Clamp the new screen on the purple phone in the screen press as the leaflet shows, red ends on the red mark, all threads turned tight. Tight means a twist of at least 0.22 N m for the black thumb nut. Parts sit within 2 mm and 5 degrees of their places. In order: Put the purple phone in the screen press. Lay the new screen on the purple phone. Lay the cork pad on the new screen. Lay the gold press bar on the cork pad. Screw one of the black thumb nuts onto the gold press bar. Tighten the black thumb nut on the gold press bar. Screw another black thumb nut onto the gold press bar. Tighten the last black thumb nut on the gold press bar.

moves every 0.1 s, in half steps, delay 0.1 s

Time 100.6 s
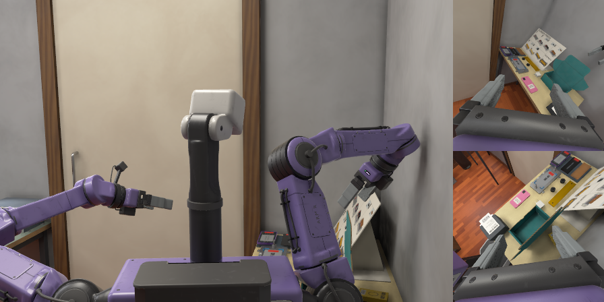C508 R584579551459581542572500569094e535539485 L451586573577532555563480425094e361582475

hold
R500496500 L500496500
R500490500e500490500 L500490500e500490500
R500478500e500478500 L500478500e500478500
R500466500e499464501 L500464500e500464500
R500452500e500452500 L500452500e500452500
R500440500e501444499 L500440500e500444500
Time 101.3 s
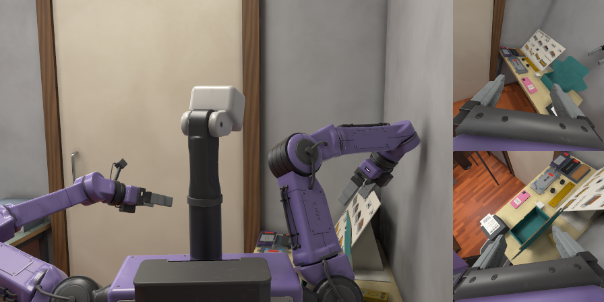C508 R584576551459581542572500569094e535537485 L451583573577532555563480425094e361579475

R500432500e503440495 L500432500e501438501
R501430499e503440495 L500430500e501438501
R501438499e501442499 L500438500e500442500
R501442499e500442500 L501442499e500442500
R500444500e500442500 L500444500e500442500
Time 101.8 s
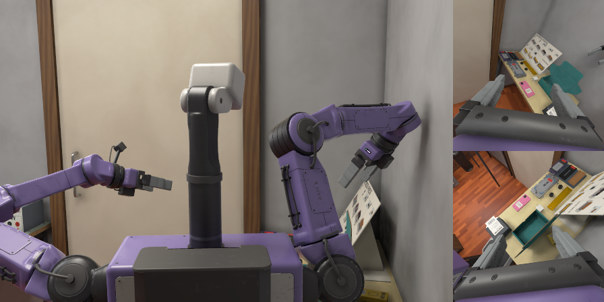C508 R584564551459581542572500569094e535526485 L451570573577532555563480425094e361568475

R500442500e500442500 L500442500e500442500
R500442500e500442500 L500442500e500442500
R500442500e500442500 L501442499e500442500
R500444500e500442500 L501444499e500442500
R500442500e500442500 L500442500e500442500
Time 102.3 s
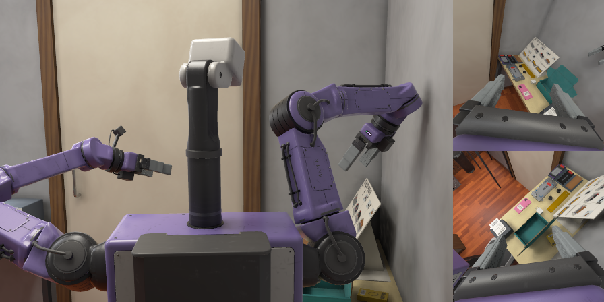C508 R585553551459581542572500569094e535515485 L451559573577532555563480425094e361557475

R500440500e500442500 L500442500e500442500
R499442499e499442501 L500442500e500442500
R499440499e500442500 L500440500e500442500
R500442500e500442500 L500442500e500442500
R500444500e500442500 L500442500e500442500
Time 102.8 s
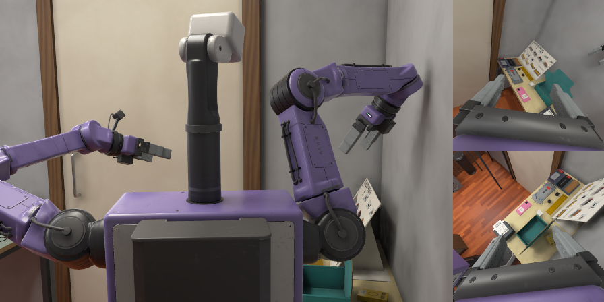C508 R584541551459581542572500569094e535503485 L451548573577532555563480425094e361545475

R500444500e500442500 L500444500e499442499
R500444500e500442500 L500442500e500442500
R500444500e500442500 L499444499e499444499
R500444500e500442500 L499444499e499444499
R500448500e497444503 L500448500e499444499
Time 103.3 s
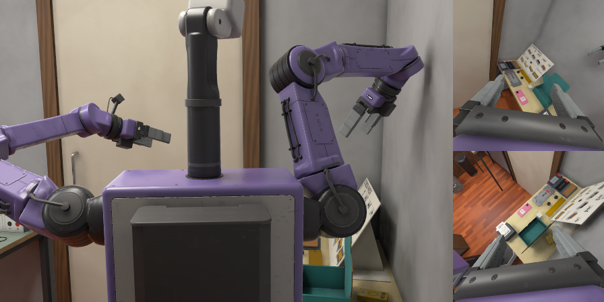C508 R584531551459581542572500569094e535492485 L451538573577532555563480425094e361534475

R500456500e495448507 L500458500e499448499
R500470500e497462505 L500470500e499462499
R500482500e497478503
R500492500 L500492500
hold
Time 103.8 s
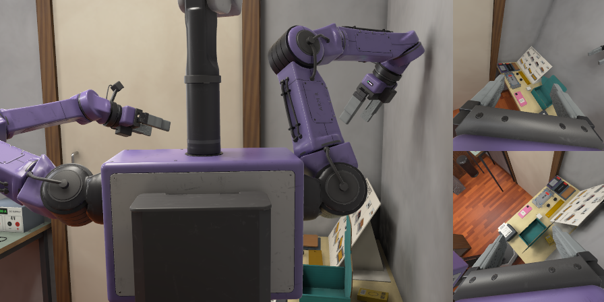C508 R584523551459581542572500569094e535483485 L451529573577532555563480425094e361525475

hold
hold
B500500505
B499500512
B499500521
R497498500 B499500529
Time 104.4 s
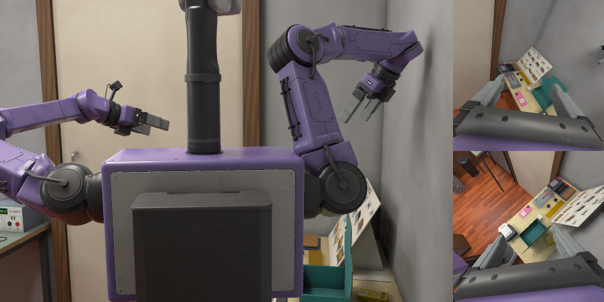C508 R583522553459581542571501570094e534483486 L449529573576532556564480426094e360525473

L496498498 B498500537
B497500545
R497498500 B497500552
B498500558
B497500563
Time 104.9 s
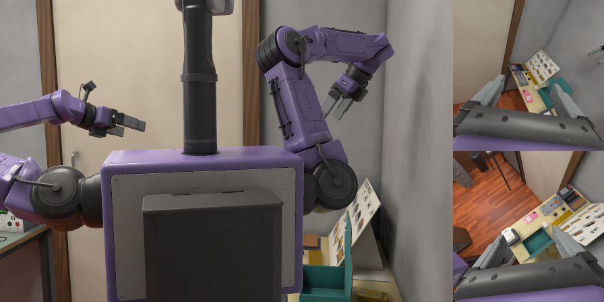C508 R566522564453581535561501579094e527483491 L430529565567532566574480435094e357525454

R499500501 L497500500 B496500569
B496500574
B496500579
R499498499 B496500582
B496500584
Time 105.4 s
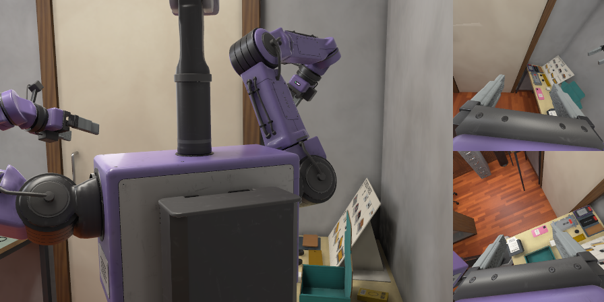C508 R532522577446581522539501592094e513483497 L401529544548532581587480456094e358525418

B496500586
B495500587
B495500588
B496500587
B496500586
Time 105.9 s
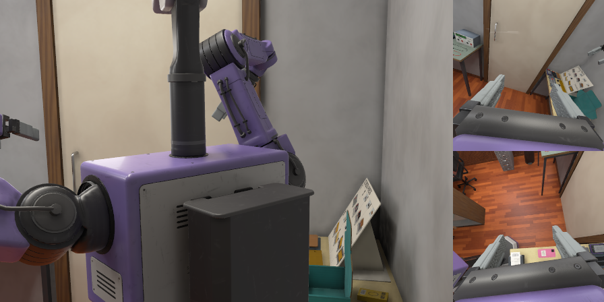C508 R493522582442581507512501599094e495483499 L375529514524532591596480482094e371525377

R500500500 L500500500 B496500583
B496500580
B496500576
B496500572
R503500500 B496500567
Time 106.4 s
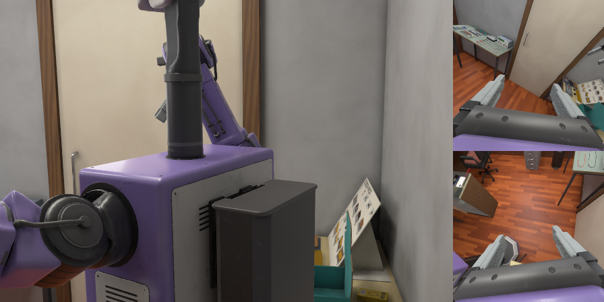C508 R450522575442581489482501598094e477483496 L359529475496532595597480511094e394525343

B497500561
B497500554
B497500546
R503500503 L501500504 B498500539
B498500532
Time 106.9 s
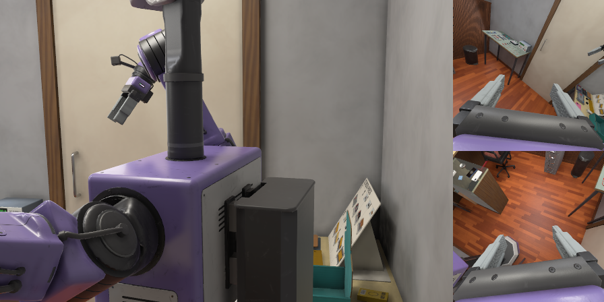C508 R419522560447581476459500591094e466483491 L354529441474532591592480534094e417525324

B499500524
L500500503 B499500515
R503500503 B500500507
B501500499
B505500492
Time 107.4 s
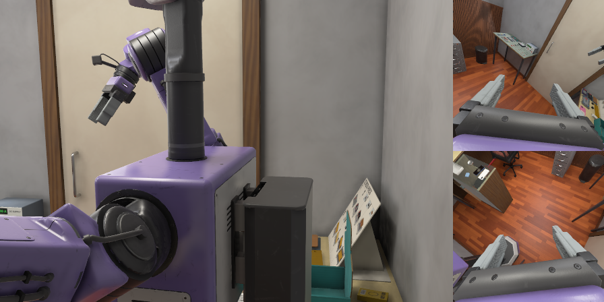C508 R411522554449581472452500588094e462483489 L355529430467532589589480541094e426525318

L500500503 B510500484
B516500477
L494502505 B521499470
R496502504 B525499464
R498502504 B529499458
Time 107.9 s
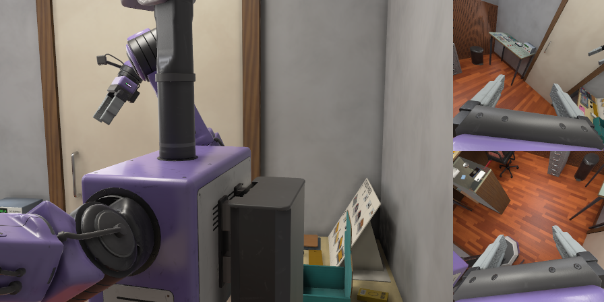C508 R413522560447581475457500590094e459483492 L350529439472532590591480536094e414525324

B534499453
B538498446
B542498440
R498502504 L497502505 B545497436
B549497432
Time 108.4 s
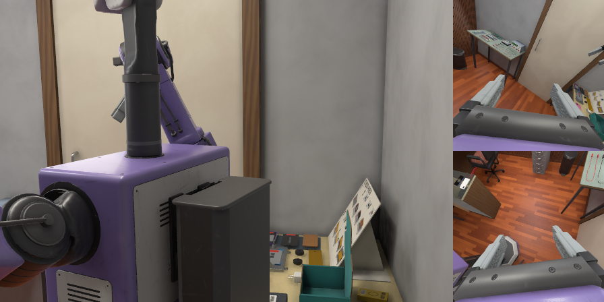C508 R419522578443581484474500597094e453483503 L336529471488532594596480519094e379525346

B552496428
B555496425
L503500503 B557495421
B559495419
R503502503 B561495417
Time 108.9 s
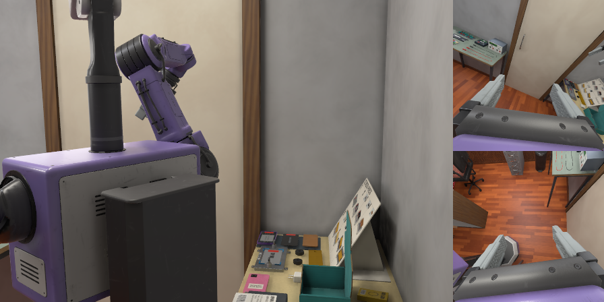C508 R435522603441581500500500600094e448483522 L326529522513532594598480493094e335525389

B562495416
B563494413
B563494412
B564494413
B564494415
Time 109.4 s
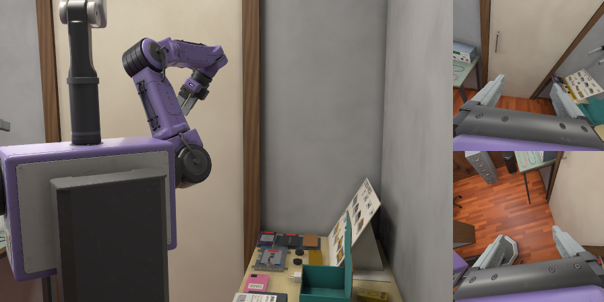C508 R461522625444581518531500595094e448483544 L332529582542532585591480463094e299525454

B563494415
B562494416
B561495418
L504498499 B559495420
B557495422
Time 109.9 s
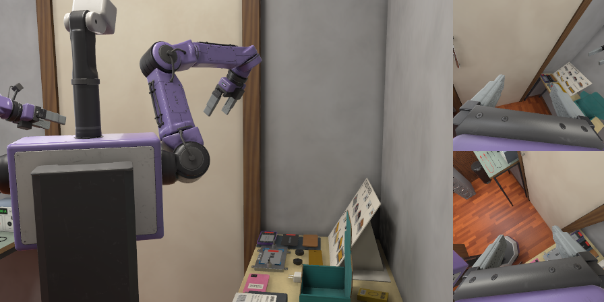C508 R493522639453581535559500580094e455483566 L357529638566532568575480437094e286525526

B555495424
B552496430
B549496435
B545496439
B542497444
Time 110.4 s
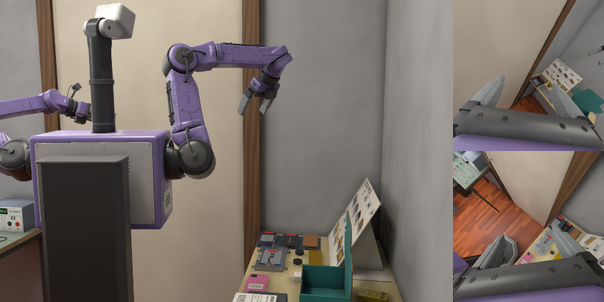C508 R523522642464581546579501561094e467483582 L392529679582532547554480419094e293525590

R500498497 L499498496 B538497451
B534498458
B530498463
B525498471
R497498497 B521499476
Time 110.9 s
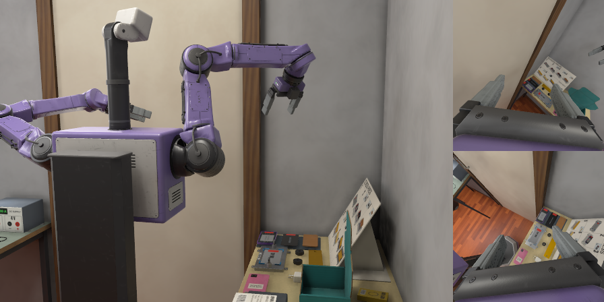C508 R544522639473581552589501545094e477483590 L423529700590532530538480410094e308525632

B516499483
R496498498 L495498497 B511499488
B506499493
hold
hold
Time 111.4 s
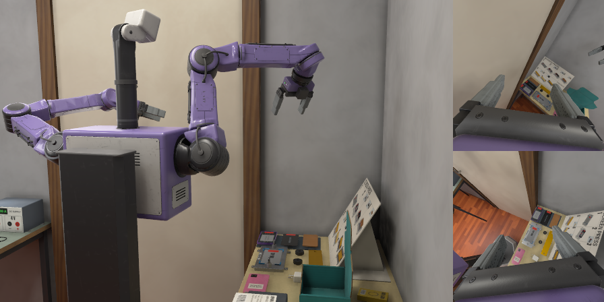C508 R551522639477581554592501539094e481483594 L434529707591532525532480407094e315525646

hold
hold
hold
hold
hold
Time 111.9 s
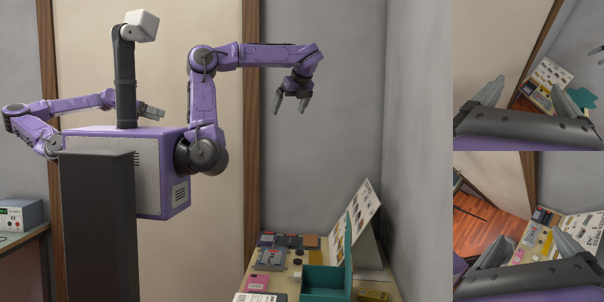C508 R551522638477581554592500539094e481483594 L434529706591532524532480407094e315525646

hold
B500500500
R500502500
R501512507499498501500
R502528517498496504500
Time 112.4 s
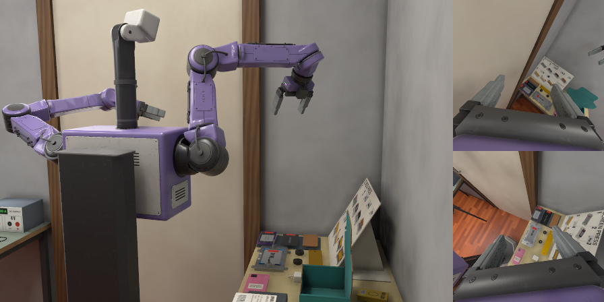C508 R551522638477581554592500539094e481483594 L434529706591532524532480407094e315525647

R502548530497494508500e523504511
R502570541496492511500e535506515
R500594551493490514500e544510520
R495616561495488515500e552514526
R486636566495486518500e561520529
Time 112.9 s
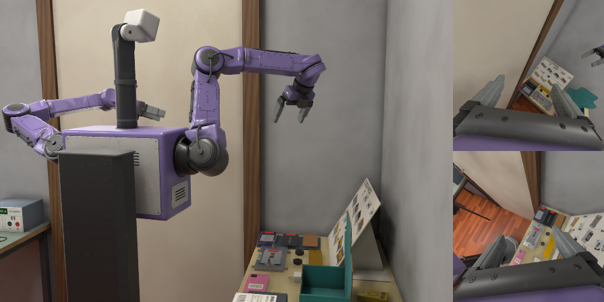C508 R551532644470581551590506543094e486484596 L434529706591532524532480407094e315525647

R474654571494484521500e569526533
R462672571494482524500e579534535
R446686572496482525500e586542536
R428696569500482527500e591550537
R408698565501482528500e594560534
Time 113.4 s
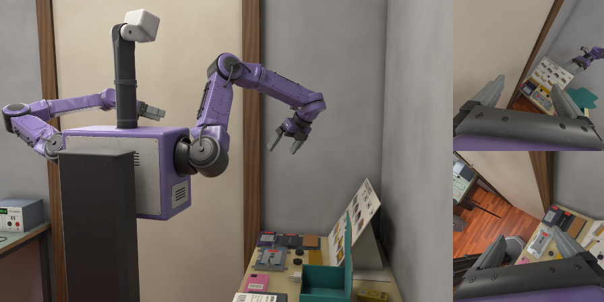C508 R547562657454577544583521552094e500489603 L434529706591532524532480407094e315525647

R387694560505482527500e599568530
R370684556508482527500e601578523
R355670553514484525500e601586518
R348648552518488524500e601592509
R348622554524492521500e599598500
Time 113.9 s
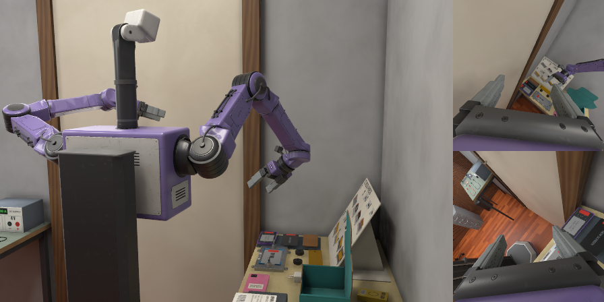C508 R526599670435565539571533562094e519502608 L434529706591532524532480407094e315525647

R355592559530498519500e598604490
R370562564535502515500e595608477
R395532571536510511500e591608465
R426506579538518504500e587608450
R461490583536528498500e577604442
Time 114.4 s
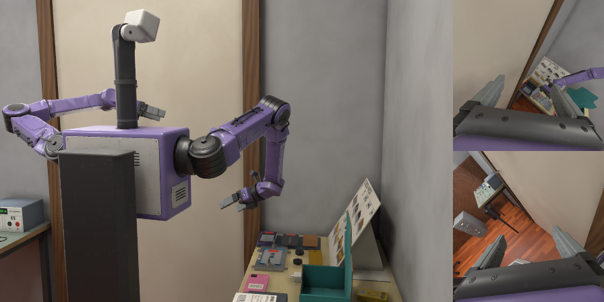C508 R498618681426548547565529570094e538522607 L434529706591532524532480407094e315525647

R494486580525540492500e566598439
R520490568511548488500e558594433
R538498552497552487500e548586434
R555506532485552486500
R569510514477552486500
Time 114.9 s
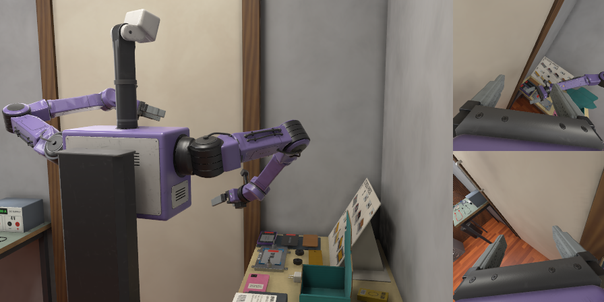C508 R495617696443543570581517556094e550541596 L434529706591532524532480407094e315525647

R580510496471550485500
R590508481467546484500e522548435
R598504469467544484500e518536439
R600502457465540485500e515532439
R600500447465538485500e512528441
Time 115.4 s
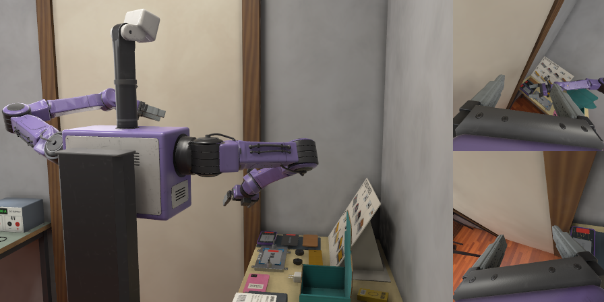C508 R510618696472560575596515524094e555552584 L434529706591532524532480407094e315525647

R597498438465534485500e511522440
R593496433467532487500e507516448
R586494432468528488500e506510452
R578492431469526490500e504508456
R568490432471522491500e504502459
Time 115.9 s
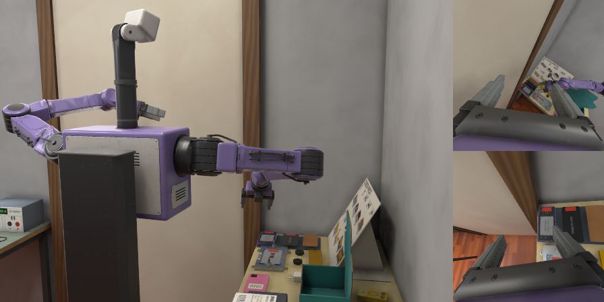C508 R528618684495577563600508498094e557556572 L434529706591532524532480407094e315525647

R559490437475520493500e502504463
R549490443476516494500e502502469
R538490453480514496500
R529492461486510496500
R519492473489508496500
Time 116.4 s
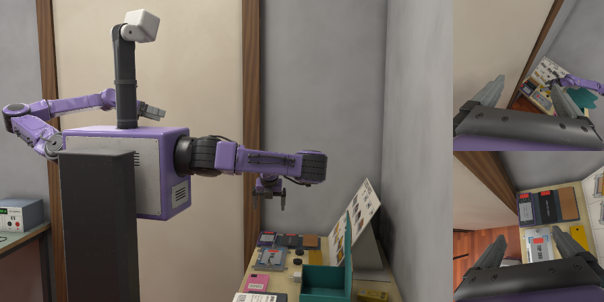C508 R539616673505586550599503485094e558557565 L434529706591532524532480407094e315525647

R511496482
hold
hold
hold
R499516523499500501488
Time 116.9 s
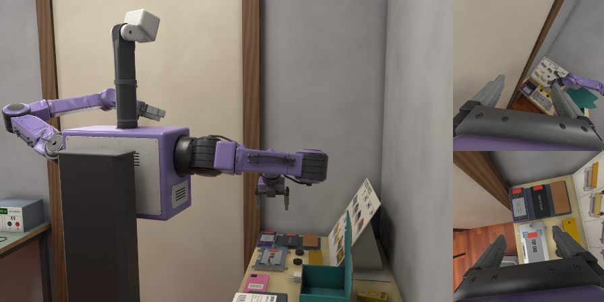C508 R542615669509589545598500481094e558556563 L434529706591532524532480407094e315525647

R496534546
R493556576496500501500e486540584
R493572594494502500500e477552603
R491582604493502501500e468554611
R489590603
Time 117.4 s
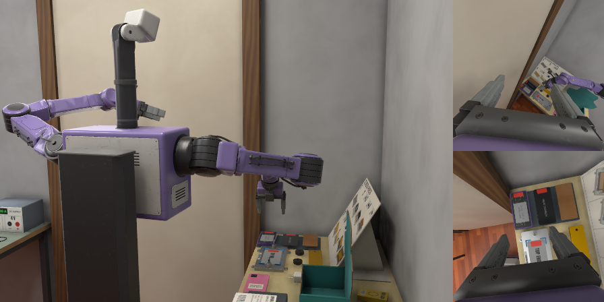C508 R542623680508590542598500481082e557561573 L434529706591532524532480407094e315525647

R490594600
R491598593497500500500
R492590579
R493574562
R495550539
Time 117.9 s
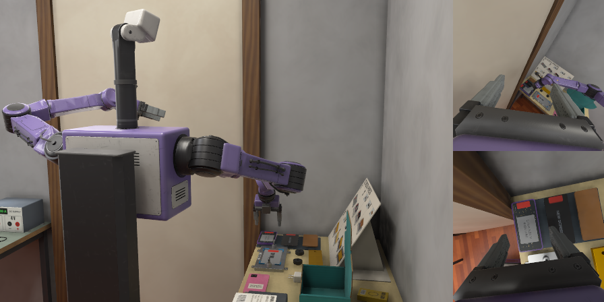C508 R540641698508592539598500480082e548570594 L434529706591532524532480407094e315525647

hold
hold
hold
hold
hold
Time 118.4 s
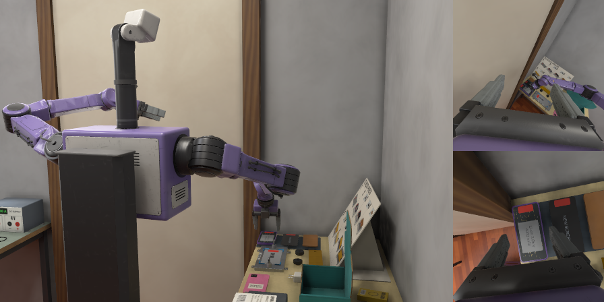C508 R540646702508592539598500480082e544573599 L434529706591532524532480407094e315525647

R502518511
R504536520
R504550520
R505554514
R501544507
R500530503
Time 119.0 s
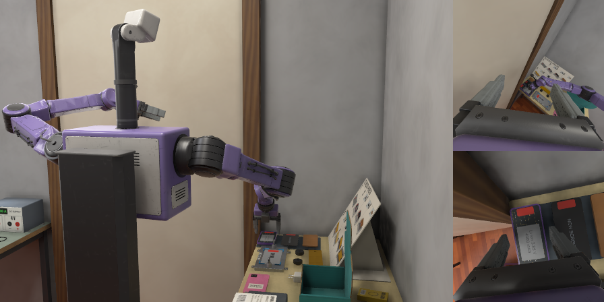C508 R541652704508592539598500480082e540576603 L434529706591532524532480407094e315525647

hold
R500506500
hold
R500502500500500500482
hold
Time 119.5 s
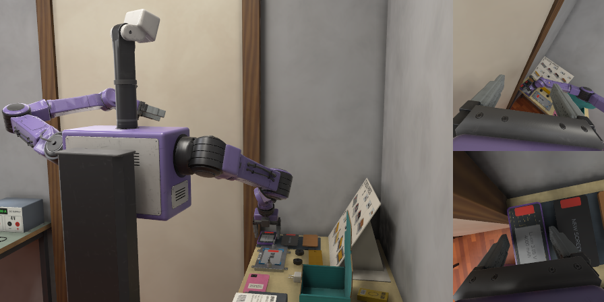C508 R541656705508591540598500480082e538578604 L434529706591532524532480407094e315525647

hold
hold
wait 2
R501472499
R502444496
R501420486
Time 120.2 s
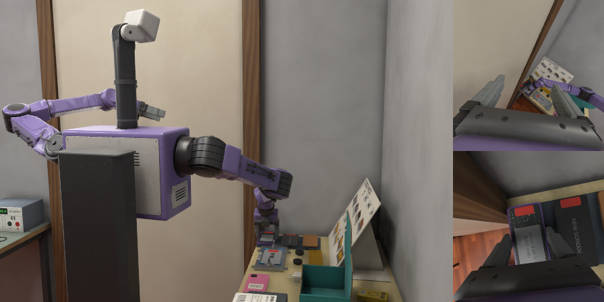C508 R540656705508592539598500480070e539577604 L434529706591532524532480407094e315525647

R499418466e544468456
R498436435
R499458405
R500478380
R500490364
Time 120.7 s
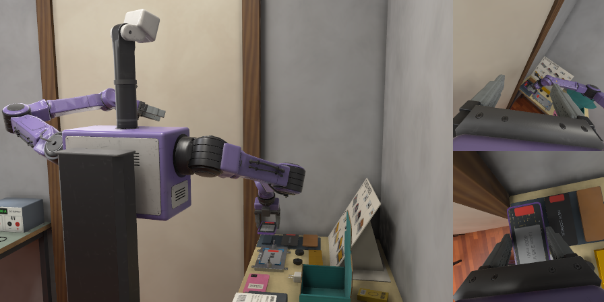C508 R540642695508591540598500480070e547572594 L434529707591532524532480407094e315525647

R499496357500500500500
R496500354
R496502357
R497504364
R498518389
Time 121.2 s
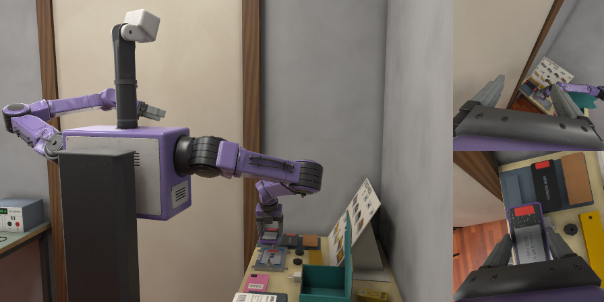C508 R540642668509591540598499480070e556565571 L434529706591532524532480407094e315525647

R498536416
R499554450
R499562474
R499548490
hold
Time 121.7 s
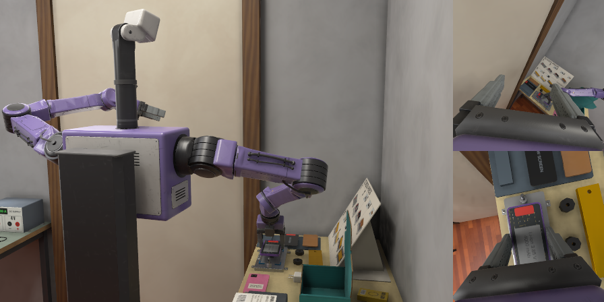C508 R540648655508591540598500480070e557562560 L434529706591532524532480407094e315525647

hold
hold
hold
hold
R500508500e497510500
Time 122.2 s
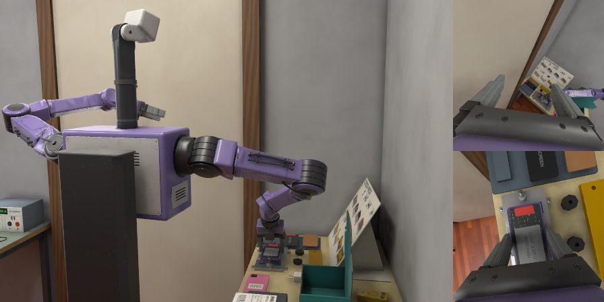C508 R540652654508591540598500480070e557564561 L434529706591532524532480407094e315525647

R501516501
R500522500
R501520501
R500514500
R500510500500500500510
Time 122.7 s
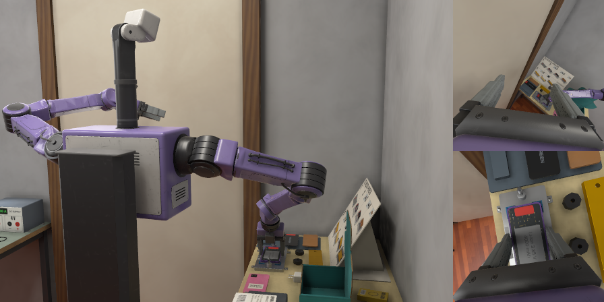C508 R540655655508591540598500480070e556565561 L434529706591532524532480407094e315525647

R500506500500500500508
R500502500
hold
hold
hold
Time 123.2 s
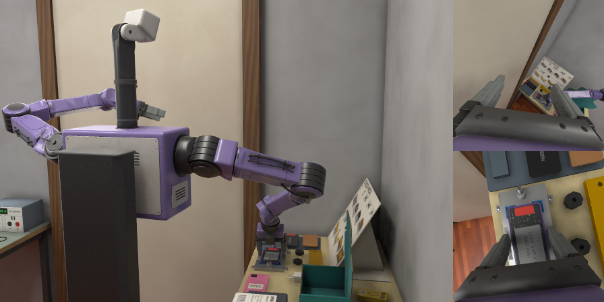C508 R540656655508591540598500480078e556566562 L434529706591532524532480407094e315525647

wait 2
R499472499
R500446500
R505426509
R510424520
R523440544501500501500
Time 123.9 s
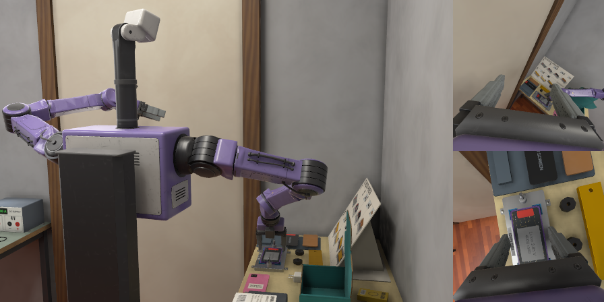C508 R540649655508591540598500480078e557563560 L434529706591532524532480407094e315525647

R537462569
R550482592
R559492608501502499500e490528579
R562496619e483534590
R563500620
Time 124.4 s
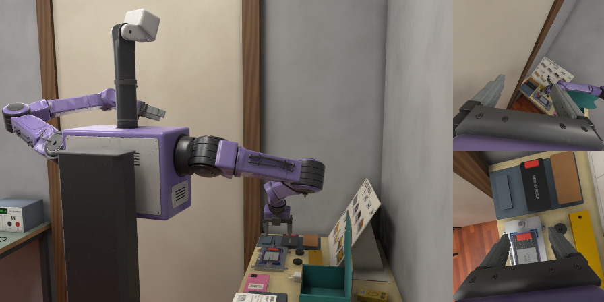C508 R549642670508591540598500480078e557564568 L434529706591532524532480407094e315525647

R563508620503502500500
R562514619
R553520602
R544520583
R529516551
